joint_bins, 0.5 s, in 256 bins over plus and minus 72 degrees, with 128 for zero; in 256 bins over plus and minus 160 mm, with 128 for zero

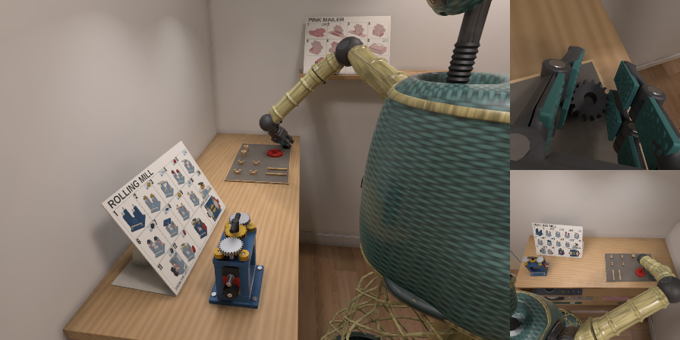R joints 119 38 19 89 82 77 141, 760 -614 41, -11 -74 -66, -99 14 0, 32. Torso joints 656. Base. Camera 51 771 624, 50 -75 -44, -83 -55 -1

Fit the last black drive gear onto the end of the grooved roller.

136 129 127 134 128 130 125 52 128 128 128 128
